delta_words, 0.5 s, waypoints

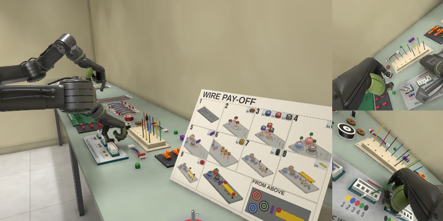R -222 400 1087, 1 100 0, 90 -1 44, 3, tips 18 34 106, 18 60 108, 6 44 74, -10 40 66, -22 39 59. L -305 192 1205, 0 100 -1, -90 0 -43, 7, tips 15 -31 124, 15 -64 126, 7 -44 74, -10 -40 66, -22 -39 60. Base. Camera 424, -1 24 97, 100 5 0

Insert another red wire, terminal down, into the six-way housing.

R right 2 down 20 near 2 tipaway 0 close 1t500499499i500499500m500500500r500500500l500500500 L right 0 tipaway 0 open 1t500500500i500500500m500500499r500500500l500500500 B500500500
